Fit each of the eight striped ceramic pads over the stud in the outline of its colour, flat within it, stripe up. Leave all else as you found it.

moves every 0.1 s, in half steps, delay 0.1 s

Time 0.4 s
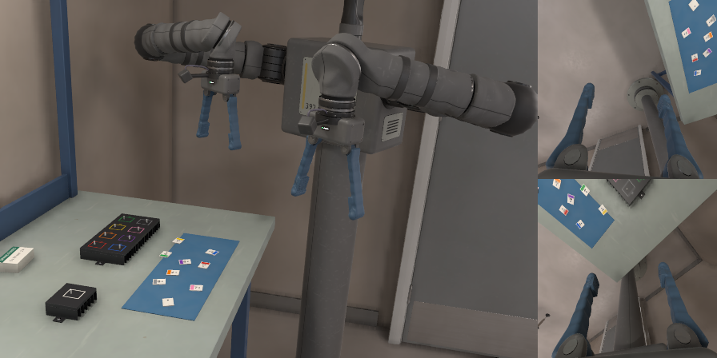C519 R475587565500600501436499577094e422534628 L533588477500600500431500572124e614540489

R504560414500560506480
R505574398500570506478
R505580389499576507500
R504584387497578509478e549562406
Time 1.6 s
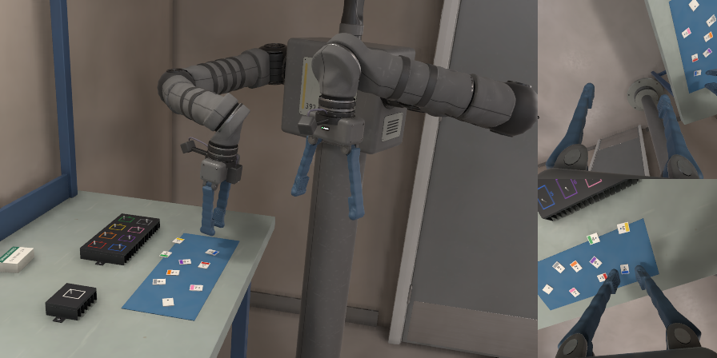C519 R477626520491599505540499592031e446560591 L533588477500600500431500572124e614539489

R501530496
hold
R500504500
hold
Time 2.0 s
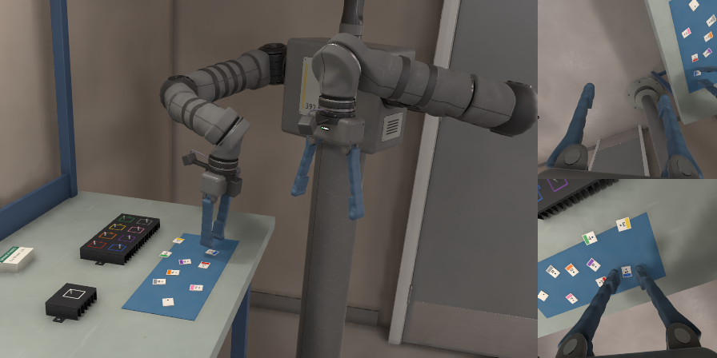C519 R477630519490599504540500591031e446562591 L533588477500600500431500572124e614540489

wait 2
R497504500
R496510499
R496514499
R499514499499500499500
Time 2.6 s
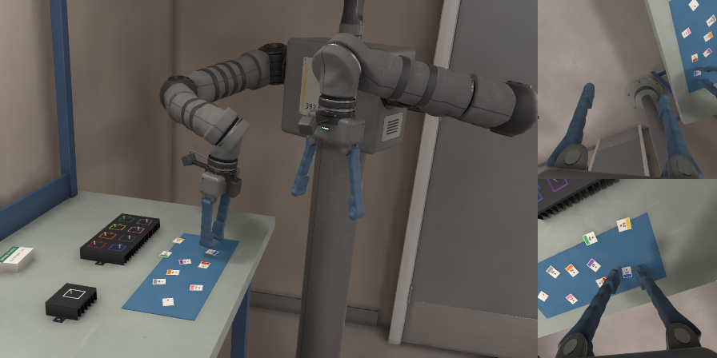C519 R476631519490599504541500591031e446563592 L533588477500600500431500572124e614540489

R500512500
R500512500
R500512500500500500500
R500514500
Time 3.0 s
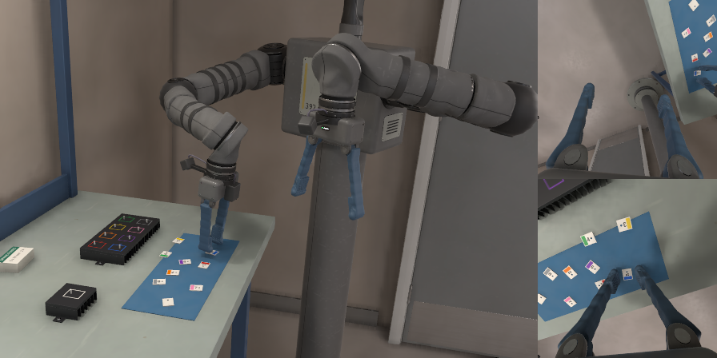C519 R476633519491599504540500591031e446564592 L533588477500600500431500572124e614540489

R500514500
R500514500e501498499
R500512500
R500512500
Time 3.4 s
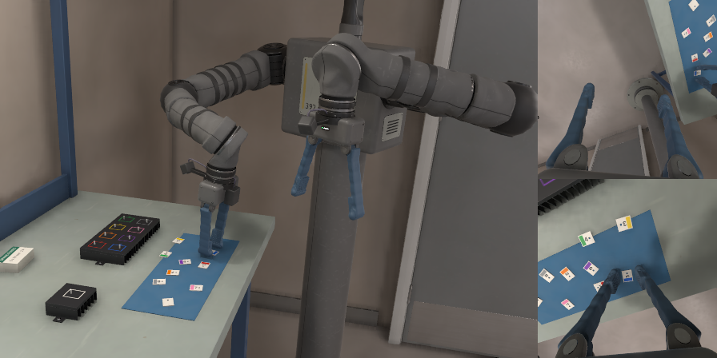C519 R476635519491599504541500591031e447564592 L533588477500600500431500572124e614540489

R499514499
R500500500
hold
hold
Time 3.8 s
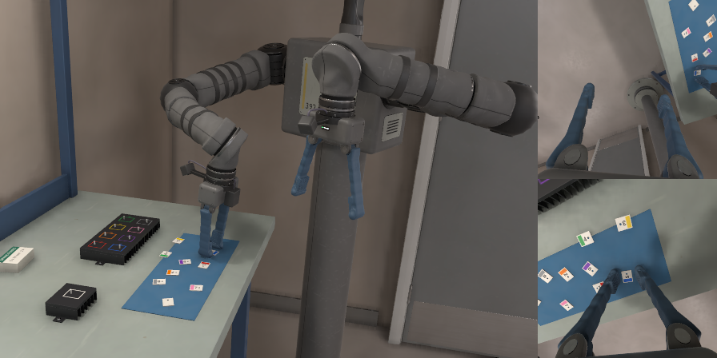C519 R476636519491599504541500591031e447564592 L533588477500600500431500572124e614540489

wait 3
R499502499
R499506499
hold
R500508500500500500490
R500508500500500500490
R500508500500500500490
hold
